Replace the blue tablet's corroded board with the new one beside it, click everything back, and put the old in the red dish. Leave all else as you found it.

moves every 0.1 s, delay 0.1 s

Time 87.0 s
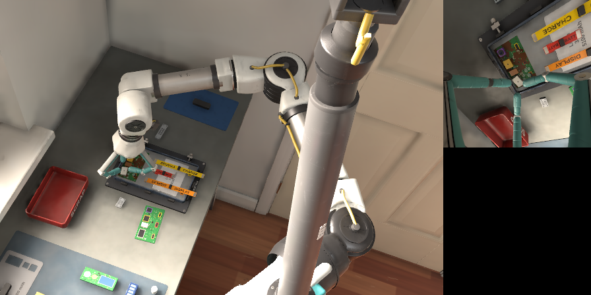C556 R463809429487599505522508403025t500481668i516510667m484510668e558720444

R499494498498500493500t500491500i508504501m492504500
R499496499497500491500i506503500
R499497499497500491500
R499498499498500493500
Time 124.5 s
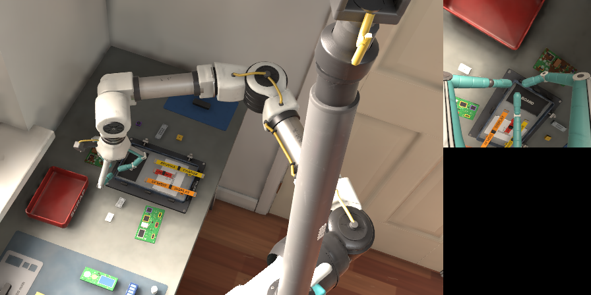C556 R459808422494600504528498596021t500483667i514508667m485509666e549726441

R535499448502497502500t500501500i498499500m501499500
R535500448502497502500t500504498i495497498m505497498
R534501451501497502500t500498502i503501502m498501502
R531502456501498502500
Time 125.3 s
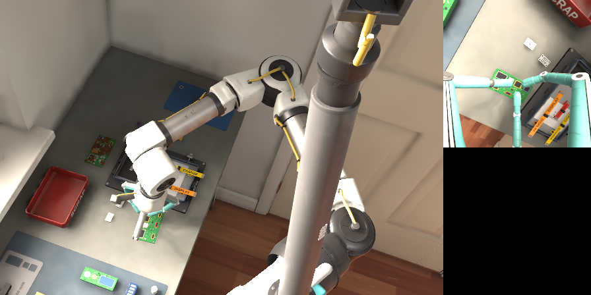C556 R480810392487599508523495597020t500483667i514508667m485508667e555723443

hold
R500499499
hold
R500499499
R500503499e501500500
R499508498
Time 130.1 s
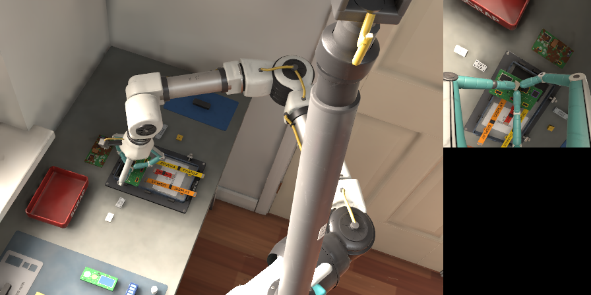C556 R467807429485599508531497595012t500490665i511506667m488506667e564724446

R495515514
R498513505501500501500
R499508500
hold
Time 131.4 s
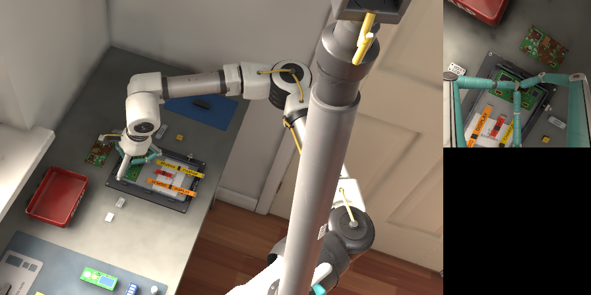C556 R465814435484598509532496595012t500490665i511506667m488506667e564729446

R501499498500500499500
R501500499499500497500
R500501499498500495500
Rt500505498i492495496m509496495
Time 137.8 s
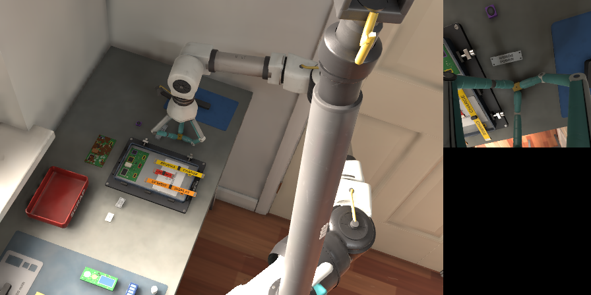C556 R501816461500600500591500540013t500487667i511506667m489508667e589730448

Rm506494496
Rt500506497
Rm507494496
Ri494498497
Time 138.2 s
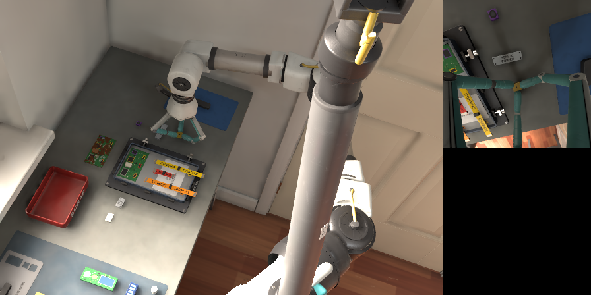C556 R501814461500600500591500540013t500487667i511506667m489508667e589729448

hold
R497497497m507494495
R492493493i494497497
R481489486
R469487478500501500500
R458489471500502500500
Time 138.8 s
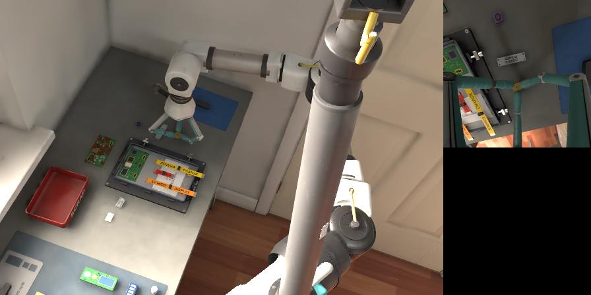C556 R498812460500600500591500540013t500487667i511506667m489508667e586728448

R450493466500503500500
R448497464500503500500e449498494
R448499464500503500500
R454500468500503500500
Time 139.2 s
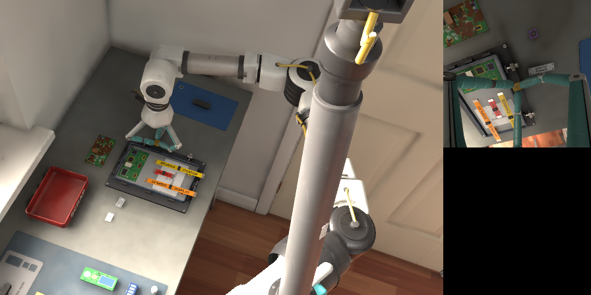C556 R480810447500600500593500537013t500487667i511506667m489508667e567727446

R463501475
R475504483
R487506490501501501500
R495506496
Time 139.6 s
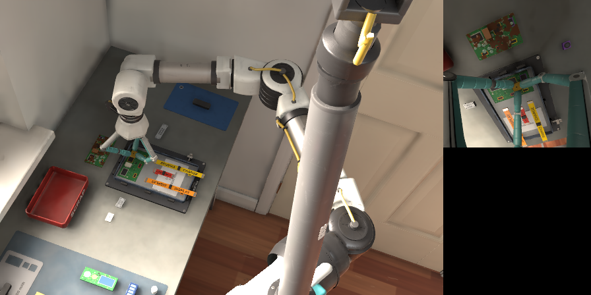C556 R468811439501600500594500535013t500487667i511506667m489508667e556728444

hold
R500500499
hold
hold
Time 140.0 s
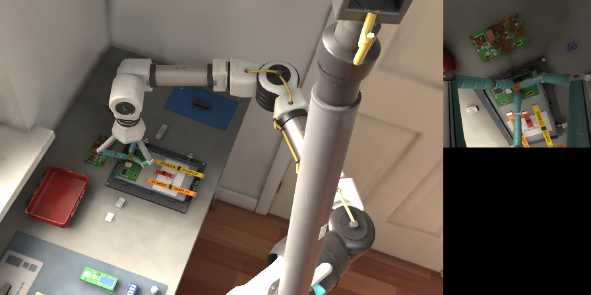C556 R467812439500600500594500535013t500487667i511506667m489508667e556728444

R500501499t500507496i494498497m507493495
R500503499500501500500
R500504499500502500500
R500502499
hold
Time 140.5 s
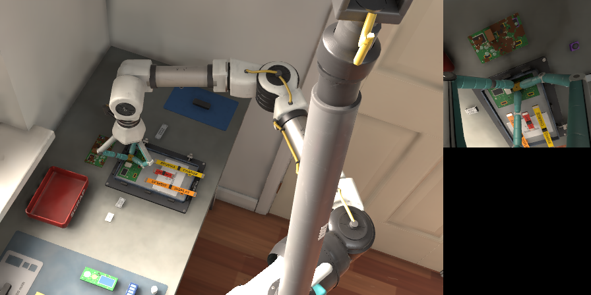C556 R467814439500600500594500534013t500487667i511506667m489508667e556729444

hold
Rt500505497i495499498m505494496
Rt500502499i498500500m502498499
Rt500499500i501500500m499500500
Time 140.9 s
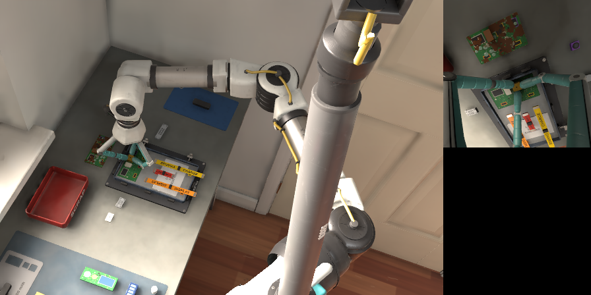C556 R467814439500600500594500533014t500487667i511507667m488508667e556729444

Rt500498500i502500500m499501500
Rt500497500i503501500m498501500
Rt500497500i504502500m497502500
hold
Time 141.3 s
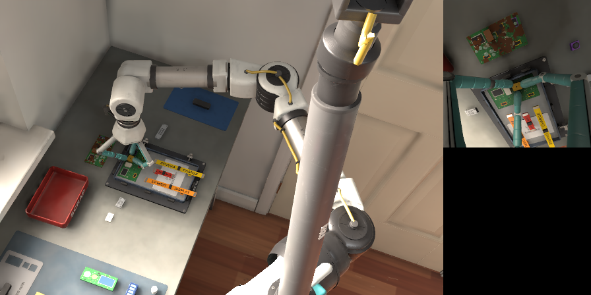C556 R467814439500600500594500533019t500484667i514507667m486509667e556729444

Rm498500500
hold
R500497499
R500496499
R500495499
R500495498t500499500
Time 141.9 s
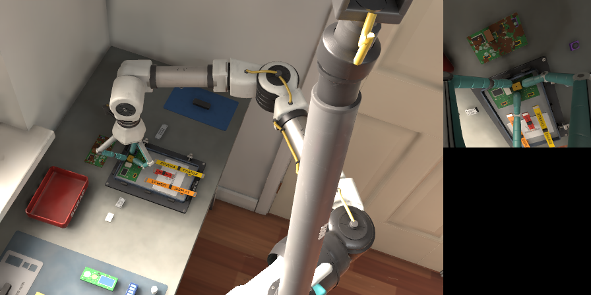C556 R467813439500600500594500533022t500483667i515508667m485509667e556729444

hold
hold
hold
Rt500502500i498499500m502499500
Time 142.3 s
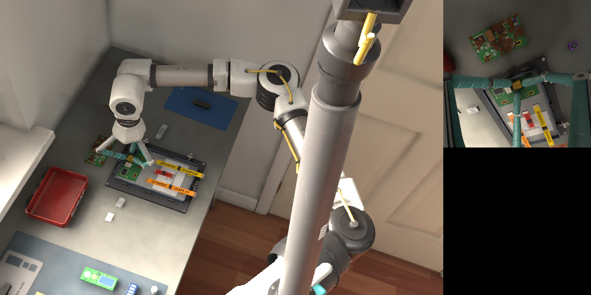C556 R467813439500600500594500533022t500482667i515508667m485509667e556728444

Rt500504500i496498500m504498500
hold
Rt500504500i496498500m504498500
Rt500504500i496498500m504498500
Rt500504500i496498500m504497500
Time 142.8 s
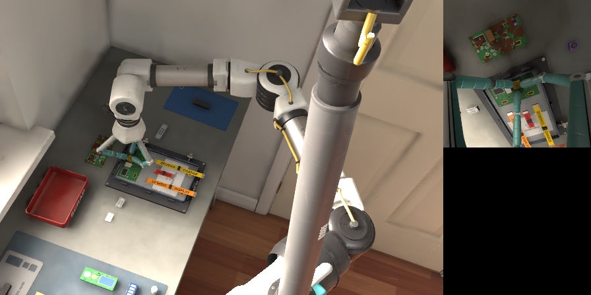C556 R467813439500600500594500533014t500486667i511506667m489507667e556728444

Rt500500501i499500500m500499500
Rt500506497i493496496m507496496
Rt500502500i499499500m501500500
Rt500505497i495497497m506497497
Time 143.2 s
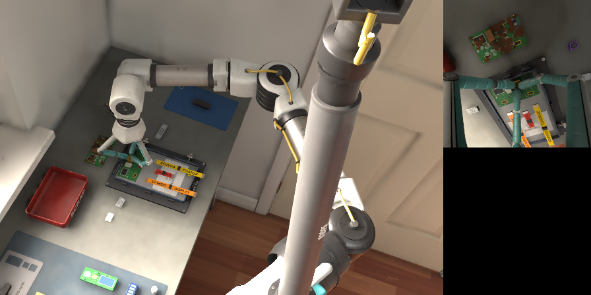C556 R467813439500600500594500533001t500492666i506503665m494503666e556728444

Rt500499502i502501502m498501502
R502499499
R503500500500500499500
R503502500
R502504499
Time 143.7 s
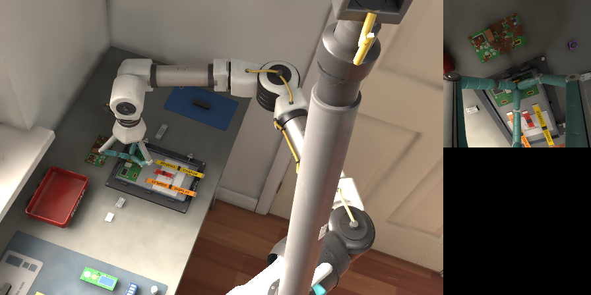C556 R468813439500600500594500533004t500492667i507504667m493504667e556728444

R501507499
R501508499
R501512499
R501515499
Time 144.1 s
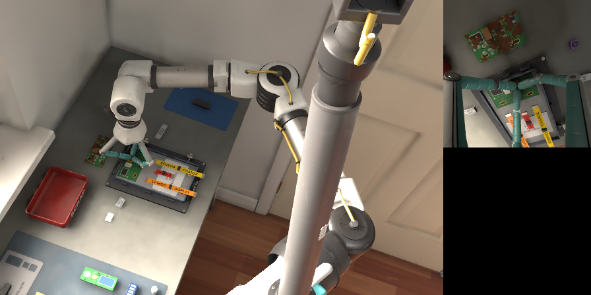C556 R468814439500600500594500533003t500493666i507504667m493504667e556729444

R501514499i500500501m500500501
Rt500500501i497498500m503498500
R502506499t500504499i493496497m507495497
R502499499t500508496i487492493m513492493
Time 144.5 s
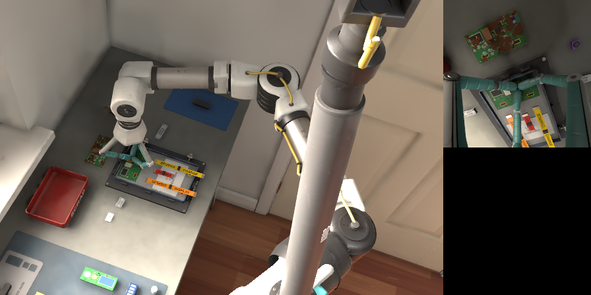C556 R468815439500600500594500533003t500493664i507504666m493504665e556730444

R502492499t500511494i486492491m514492491
R501485499t500508496i488494493m513493493
R500480498t500496504i503502503m497502503
R500480498t500496504
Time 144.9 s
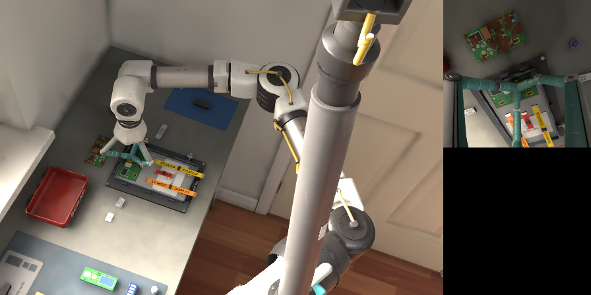C556 R468813439501600500594499533000t500495664i505502664m496502665e557729444

R500487499
R500493499i501501501
hold
hold
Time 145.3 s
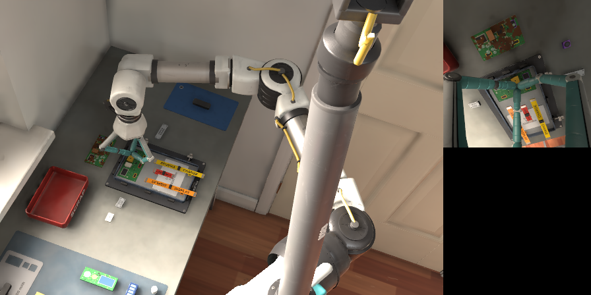C556 R468808439501600500594499533003t500492668i507504667m493504667e557726444

hold
R500499502500505500500t500494500i505503500m495503500
R500499506500511500500t500493500i506504500m494504500
R501499513500521500500
R501499519500530500500
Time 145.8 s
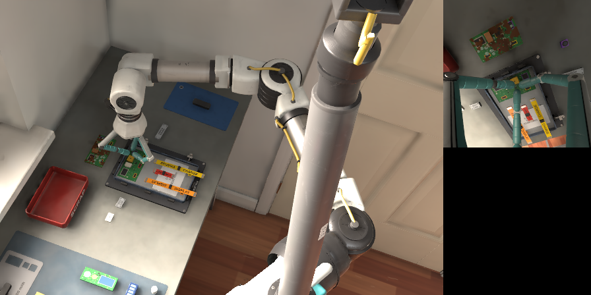C556 R468808440501600500596499528013t500487668i511506668m489506667e557726444

R502499524500537500500e502500501
R502499526500541500500e501499500
R502499527500543500500
R501499527501543500500
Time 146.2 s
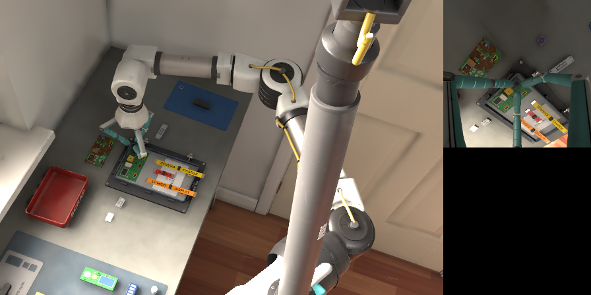C556 R469808448501600499599499488018t500485668i513508668m487508667e558726444

R501499527501543500500
R501499528501543500500
R502499528500543501500
R502499527500543501500
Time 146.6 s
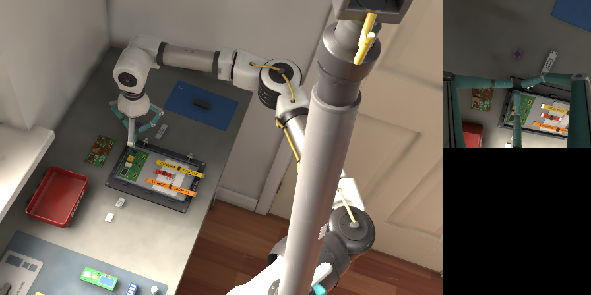C556 R469808458501600500580499440018t500485668i513508668m487508667e557726444

R502501526500542500500
R501502524501539500500
R501505519501531500500
R501506513501521500500
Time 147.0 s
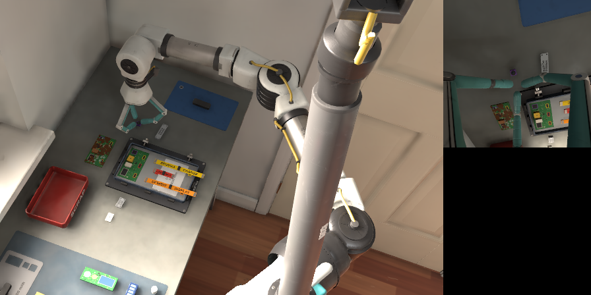C556 R470809468500600499540499408018t500485668i513508668m487508667e556727444

R501505506500511500500
hold
hold
hold
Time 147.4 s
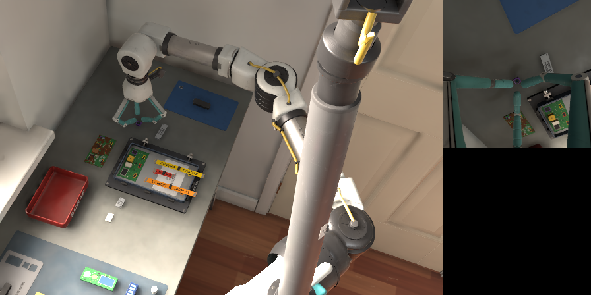C556 R470811472500600499522499402018t500485668i513508668m487508667e555729444

R500503498
R500508498501499500500
R500512498
R500512498
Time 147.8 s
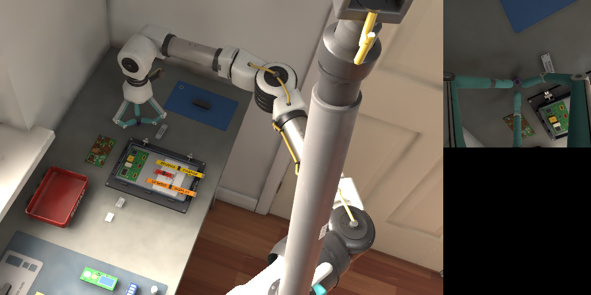C556 R470814471500600500522500403018t500485668i513508668m487508667e555730444

R500510498
R500508499
R500505499
hold
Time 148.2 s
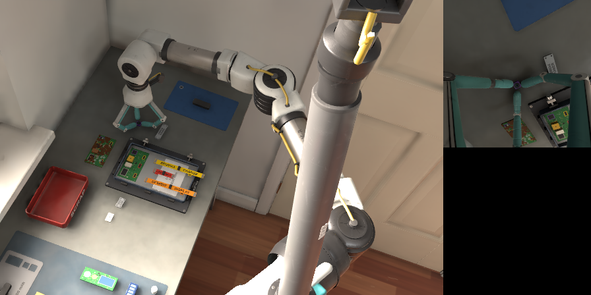C556 R470817471500600500523500403018t500485668i513508668m487508667e555731444

R500500498
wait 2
R500499499
hold
Rt500503500i497498500m502498500
Rt500505500i496497500m504497500
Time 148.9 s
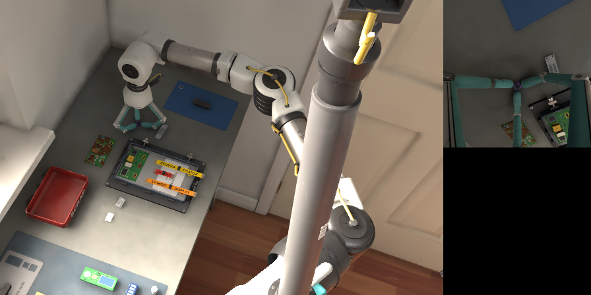C556 R470818471500600500523500403018t500485668i513508668m487508667e555732444

Rt500505500i496497500
Rt500505500i499500500m501500500
Rt500501498i498499498m503499498
Rt500503497i495497496m506497496
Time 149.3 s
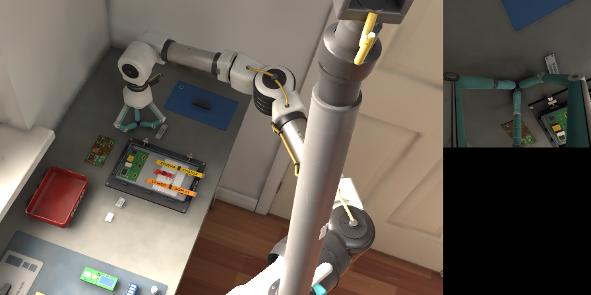C556 R470817471500600500523500403011t500490668i511506668m488507668e555732444

Rt500503497i493496495m508495495
R500498499t500505497i492496496
R500496499m508495495
R500494499
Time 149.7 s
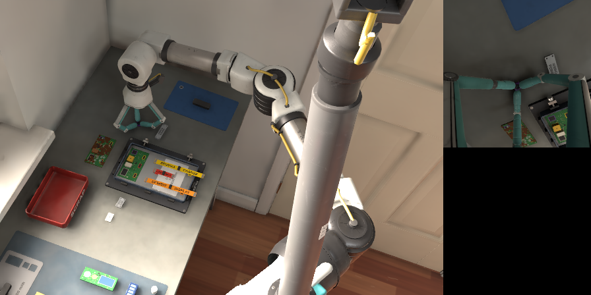C556 R470817471500600500523500403010t500489666i510506667m489507667e555732444

R500491498
R500490498
R500490498
hold
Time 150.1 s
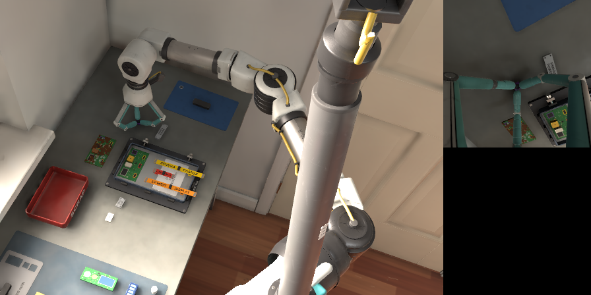C556 R470815471500600500523500403010t500489666i510506667m489507667e555731444

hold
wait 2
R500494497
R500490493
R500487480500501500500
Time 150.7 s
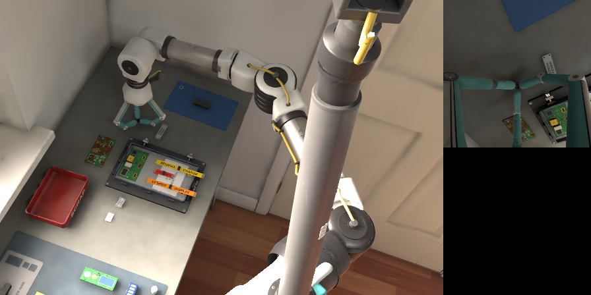C556 R470813471500600500523500403010t500489666i510506667m489507667e555730444

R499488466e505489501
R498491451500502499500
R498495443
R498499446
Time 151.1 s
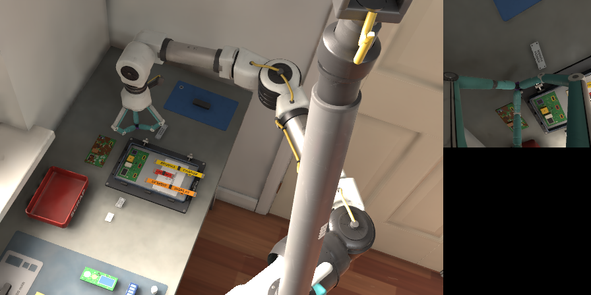C556 R469810459500600500521500402010t500489666i510506667m489506667e557725444

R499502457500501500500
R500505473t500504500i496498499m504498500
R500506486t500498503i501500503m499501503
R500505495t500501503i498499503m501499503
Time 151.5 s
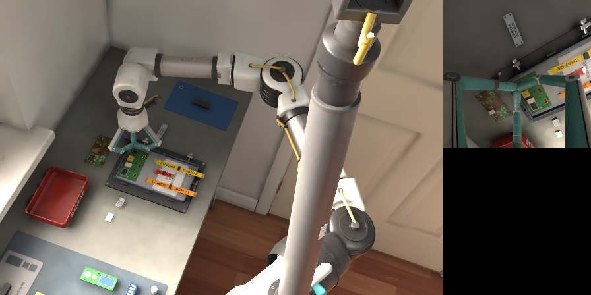C556 R469811446500600501520501402000t500494664i505503665m495503664e558725444

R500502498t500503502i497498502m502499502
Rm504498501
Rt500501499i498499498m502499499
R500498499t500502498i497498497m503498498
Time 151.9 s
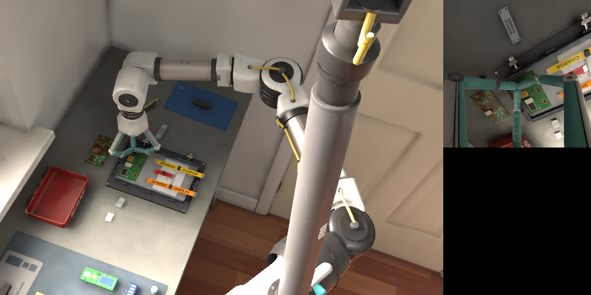C556 R469812445500600500520500402000t500494669i505503669m495503669e558725444

R500494499t500495498i503502498m497502498
R500489499t500485500i513508500m487508500
R500486499t500479500i519511500m481511500
R500486498i516509500
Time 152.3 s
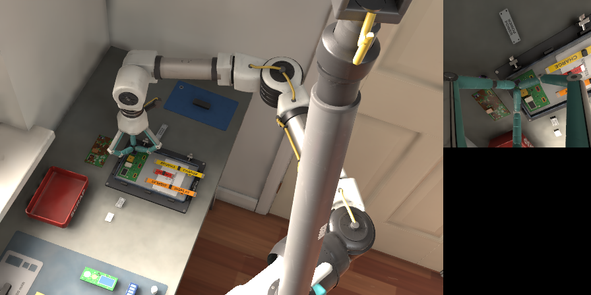C556 R469810445500600500520500402025t500480668i516509668m484509668e558724444

Rt500492500
hold
R500497499
hold
